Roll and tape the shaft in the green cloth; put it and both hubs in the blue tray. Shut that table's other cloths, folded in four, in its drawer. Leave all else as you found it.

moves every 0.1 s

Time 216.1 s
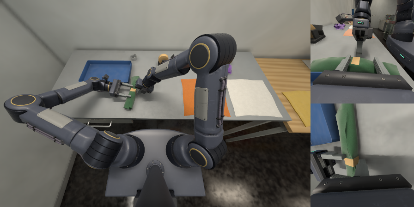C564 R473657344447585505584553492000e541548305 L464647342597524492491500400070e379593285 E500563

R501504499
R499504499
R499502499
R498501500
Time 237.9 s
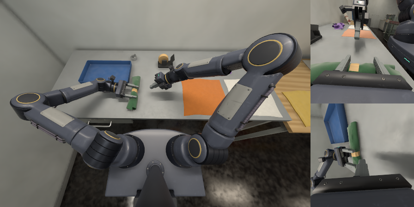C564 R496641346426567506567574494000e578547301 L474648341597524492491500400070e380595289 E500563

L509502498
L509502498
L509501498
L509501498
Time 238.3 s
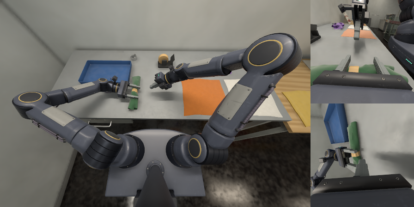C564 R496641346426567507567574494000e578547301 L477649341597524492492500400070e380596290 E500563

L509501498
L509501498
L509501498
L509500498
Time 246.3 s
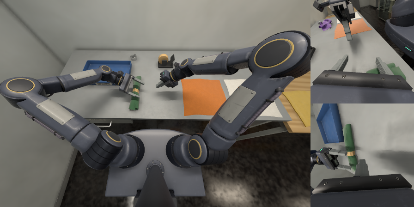C564 R506639346434575504575567495000e577543295 L481641340585551483468523408085e388579294 E500563

R514497500500499496500 L494495500512509510500
R515497500500499496500 L494495500511509510500
R515497500500499496500 L494495501511509511500
R515497500500499496500 L494495501512509511500
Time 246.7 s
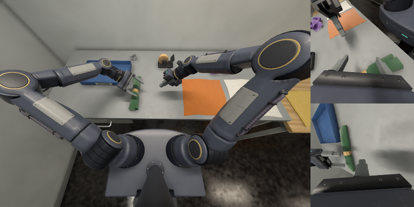C564 R513638347438578503578562496000e577541293 L478640341573566482452531418085e393570293 E500563

R515497500500499495500 L494494501512509510500
R515497499499499495500 L494494501512509510500
R515497499499499496500 L493495502512508510500e508486496
R515497500500499496500 L494495502512508510500e508487495
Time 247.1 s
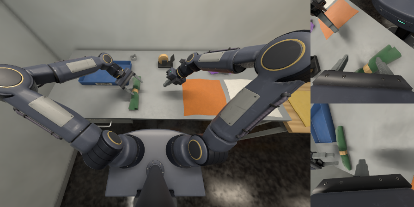C564 R519637347443582502582557497000e576540290 L475638342561578486438536431085e397563291 E500563

R515497500500500496500 L494496502512509510500
R515497499500499496500 L494496501511509511500
R515497500500499496500 L494497501511509511500
R514497500500499496500 L495497502512509510500
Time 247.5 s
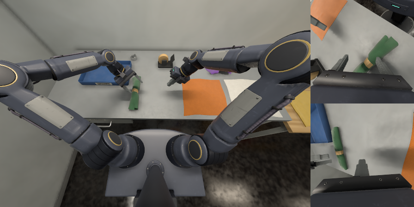C564 R525636347448585501585552498000e577538288 L473636343547588493424536446085e401557289 E500563

R513497500500499496500 L496498502512509510500
R512497500500499496500 L496499501511510510500
R512498500500500496500 L496500500508512510500
R510498499500500497500 L496501500505513511500
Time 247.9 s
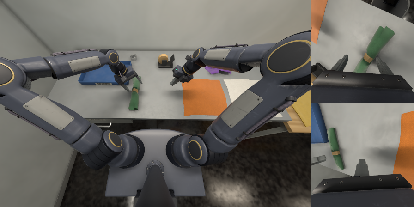C564 R530635348453588501588547499000e577538287 L471636344533594499412530464085e405552287 E500563

R509498499500499497500 L497502500503513511500
R509498499 L498504500503514510500
R508498500500500498500 L498506499503514510500
R507498500500500498500 L499507499502514511500e507504514
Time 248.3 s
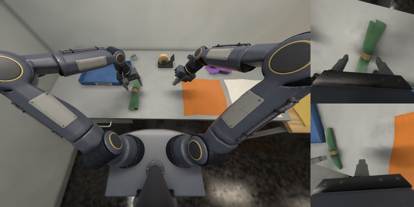C564 R533635348455590501590545499000e577537285 L470638344518598498403517484085e409552291 E500563

R505498499500499498500 L500508499502514511500
R505499499 L500508500503514510500
R504499499500500499500 L500507499503513509500
R503499499500500499500 L500506499502510508500
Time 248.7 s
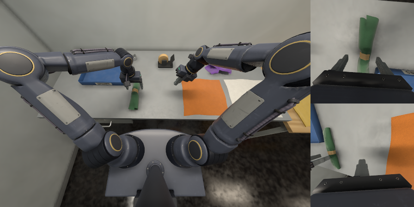C564 R535634348457590500590543500000e577537285 L470642344504600499400504503085e412553297 E500563

R502499499 L500504499501507505500
L499502499501504503500
hold
R500499499 L500499499
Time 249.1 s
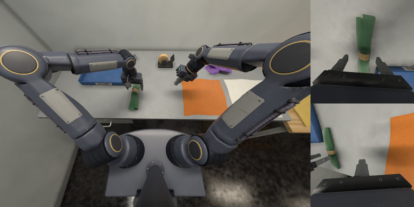C564 R535634348457590500590543500000e577537285 L470643344500600500400500508085e414553298 E500563

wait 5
R499499499 L499500499
hold
hold
hold
L499503500500500500487
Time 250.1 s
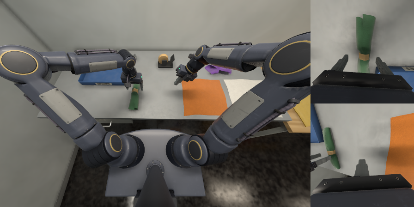C564 R535634348457590500590543500000e577537285 L470643344500600500400500508085e414553298 E500563

L497507501
L495513501
L494517501
L496516501
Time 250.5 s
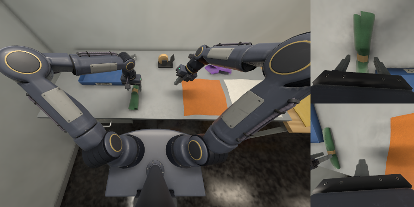C564 R535634348457590500590543500000e577537285 L468648345500600500400500508072e413555300 E500563

L498514500
L499513499
L499513499e498508507
L500512499e498509507
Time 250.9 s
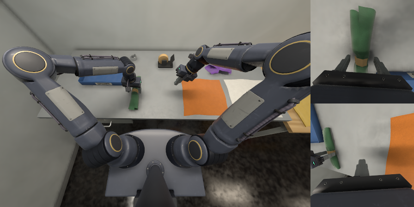C564 R535634348457590500590543500000e577537285 L467654345500600500400500508072e413558302 E500563

L500512499
L500510499
L500508499
L500504499
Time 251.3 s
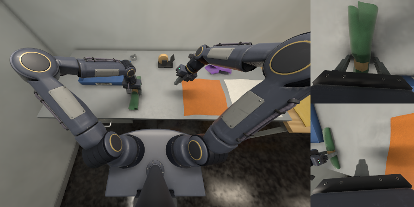C564 R535634348457590500590543500000e577537285 L467658345500600500400500508072e413560305 E500563

hold
hold
L500499499500500500460
L500500499500500500460
L500500500500500500460
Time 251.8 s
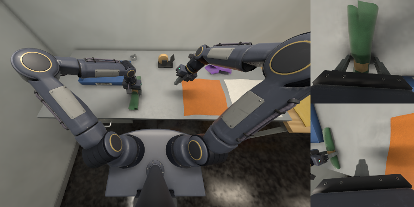C564 R535634348457590500590543500000e577537285 L467659345500600500400500508068e413560305 E500563

L500499500500500500460
L500499499500500500460
L500499499501500500490
L500499499501500500490
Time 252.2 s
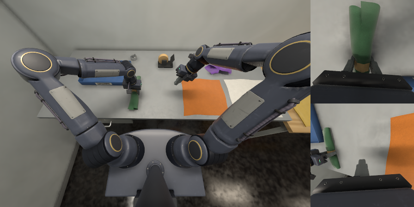C564 R535634348457590500590543500000e577537285 L467659345500600500400500508042e413560305 E500563

L500499499500501500490
hold
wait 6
L500497499
L500494499
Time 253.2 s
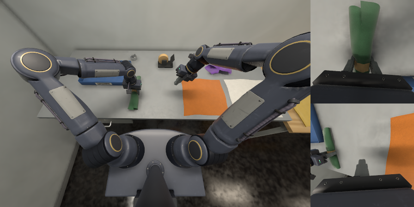C564 R535634348457590500590543500000e577537285 L467659345500600500400500509042e413560305 E500563

L500492499
L500489500
L501487500
L501488500
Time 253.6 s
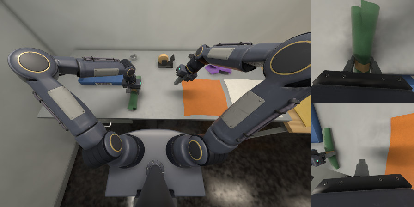C564 R535634348457590500590543500000e577537284 L467657345500600499400500509042e413559303 E500563

hold
hold
L500489499
hold
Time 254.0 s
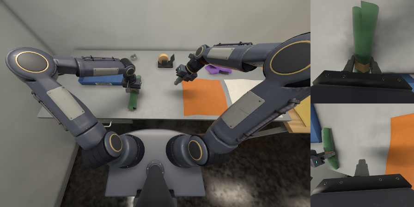C564 R535634348457590500590543500000e577537284 L467655344500600500400500509042e413558303 E500563

hold
hold
hold
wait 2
L501490499
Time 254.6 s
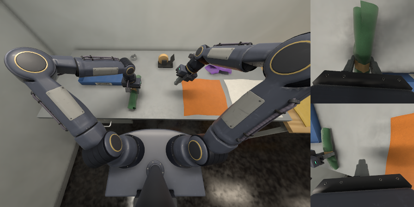C564 R535634348457590500590543500000e577537284 L467655345500600500400500509042e413558302 E500563

L501485499501501500500
L501480500501503500500
L500478499501504500500
L499476500500504500500
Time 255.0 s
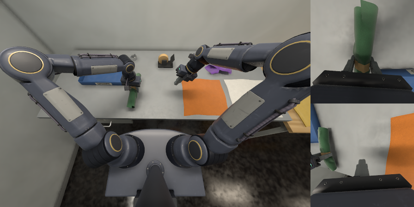C564 R535634348457590500590543500000e577537284 L467649345500600500401500512042e413556300 E500563

L498477500500504500500e497497495
L496480501500504500500e496499496
L494483502501505500500e497499496
L492486504501508500500e497500496
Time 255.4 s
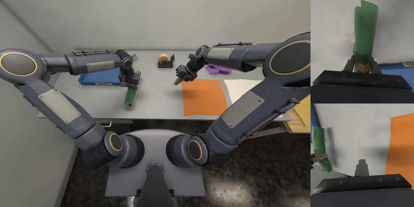C564 R535634348457590500590543500000e577537285 L466643345500600500402500519042e411555297 E500563

L490489505501510500500e496501497
L487492507500512500500e495503498
L485492509501513500500e494504498
L484493509501513500500e493505498
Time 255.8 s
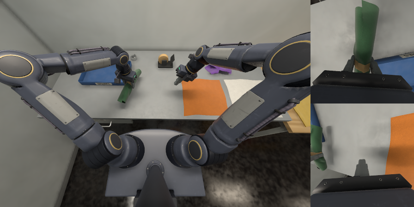C564 R535634348457590500590543500000e577537284 L460642349500600500406500535042e409556296 E500563

L483494509501513500500e493505499
L483494509500514500500e494505500
L483494509500514500500e494505500
L484493509501513500500e494506500
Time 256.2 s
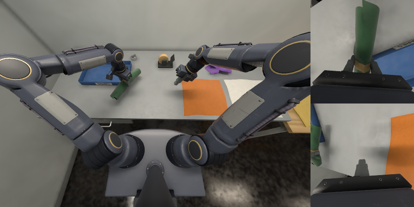C564 R535634348457590500590543500000e577537284 L453641353500600500415500552042e405559296 E500563

L483494509501513500500e494506499
L483494509501513500500e494506500
L483493509500513500500e494506500
L484493509500513500500e495506501
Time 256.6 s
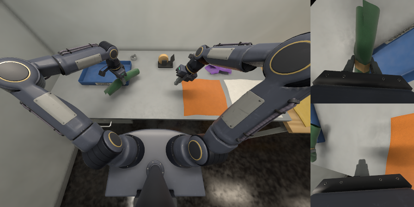C564 R535634348457590500590543500000e577537284 L446641357500600500426500567042e402561296 E500563

L483494509501514500500e495507501
L484494508501514500500e495506501
L483493509501513500500e495506501
L481494510500513500500e495507501
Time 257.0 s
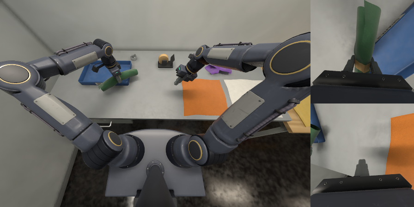C564 R535634348457590500590543500000e577537284 L439641361500600500441500581042e400564296 E500563

L479494510500513500500e495508501
L478495510501513500500e495508501
L478494509501513500500e495507501
L478494509500513500500e495508502
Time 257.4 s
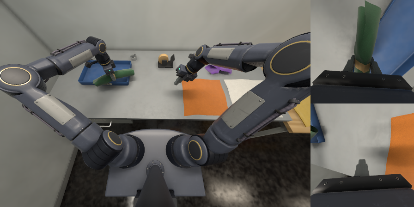C564 R535634348457590500590543500000e577537284 L429641366499600500458500591042e397568296 E500563

L478494510500513500500e496508503
L479495510501513500500e497508504
L478495510501513500500e497508504
L478494509501513500500e497508504
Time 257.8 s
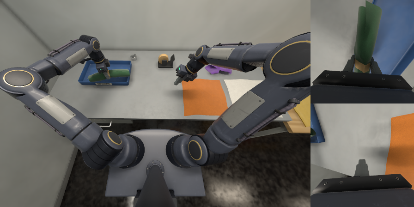C564 R535634347457590500590543500000e577537284 L420641370500600500476500597042e395571296 E500563

L479494509500513500500e498509505
L481496508500513500500e498510506
L484496507501512500500e499507505
L489497505501509500500e499506504
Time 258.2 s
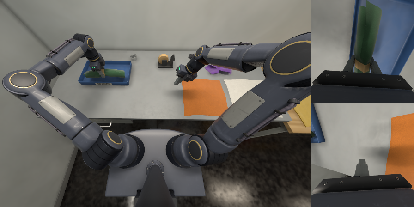C564 R535634347457591500591543500000e577537284 L411642374500600500494500600042e394575298 E500563

L493498503500506500500e500505504
L495501502e501505505
L496505501e500506504
L498507500e499506503
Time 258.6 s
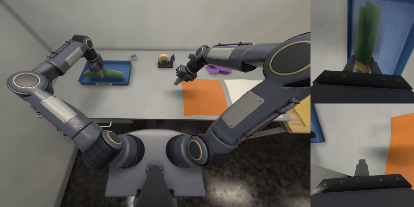C564 R535634347457590500590543500000e577537284 L408645376500600500500500600042e393578299 E500563

L500507499e499506503
L501506498e500504503
L502504498e500504503
L501499499e501501502
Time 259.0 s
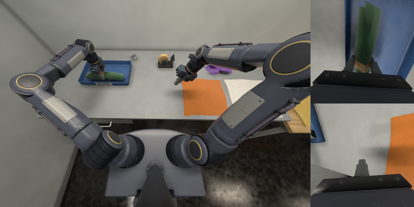C564 R535634347457591500591543500000e577537284 L408650376500600500499500600042e392580299 E500563

Le501500502
hold
L502494499
hold
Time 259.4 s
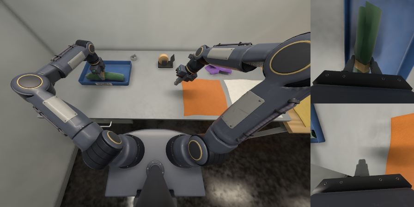C564 R535634347457591500591543500000e577537284 L408651376500600500499500600042e392581300 E500563

hold
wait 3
L502492498
hold
hold
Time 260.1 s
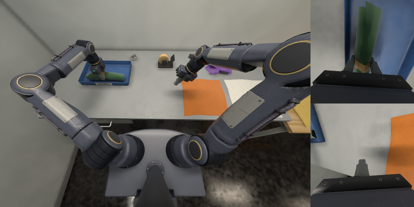C564 R535634347457591500591543500000e577537284 L408650376500600500499500600042e392580299 E500563

hold
L501496499
L501499499
L501501499
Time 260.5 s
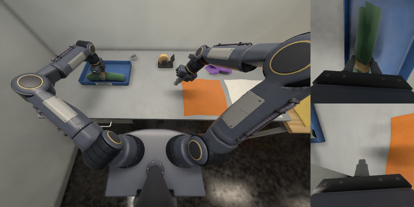C564 R535634347457591500591543500000e577537284 L408652376500600500499500600042e392581300 E500563

L501502499
L501502499
L501502498
L502502498
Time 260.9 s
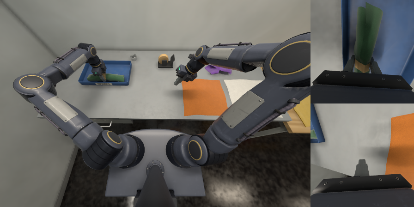C564 R535634347457591500591543500000e577537284 L408655376500600500499500600042e392582300 E500563

L502502499
L501501499
L501500499
hold
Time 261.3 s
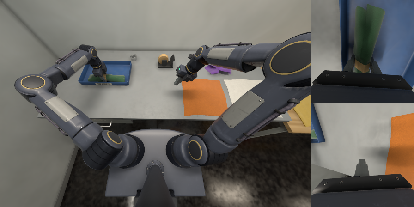C564 R535634348457590500590543500000e577537285 L408657376500600500499500600042e391583301 E500563

hold
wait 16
L500496499
L500494499
hold
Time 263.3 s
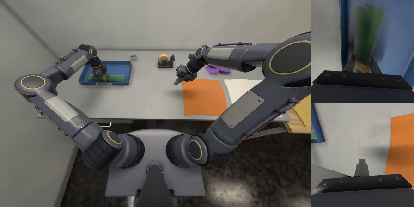C564 R535634348457590500590543500000e577537285 L408657376500600500499500600042e392583300 E500563

L501494499
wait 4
L501498499500500500515
hold
hold
hold
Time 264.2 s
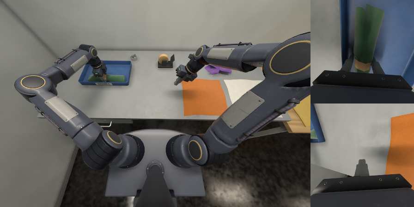C564 R535634348457590500590543500000e577537285 L408656376500600500499500600057e392583301 E500563

hold
L500501499
hold
hold
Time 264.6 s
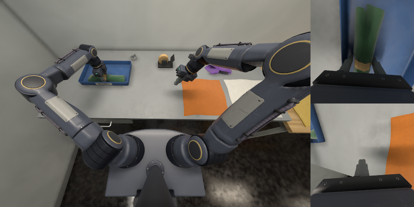C564 R535634348457590500590543500000e577537285 L408657376500600500499500600057e392583301 E500563

hold
hold
hold
L500500499
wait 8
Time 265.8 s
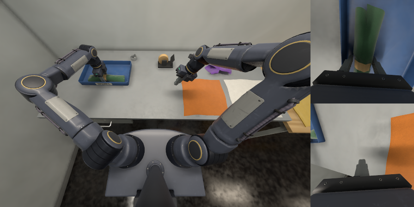C564 R535634348457590500590543500000e577537285 L408657376500600500499500600057e392583301 E500563

L501494499
L501488499
L501480499
L501475499
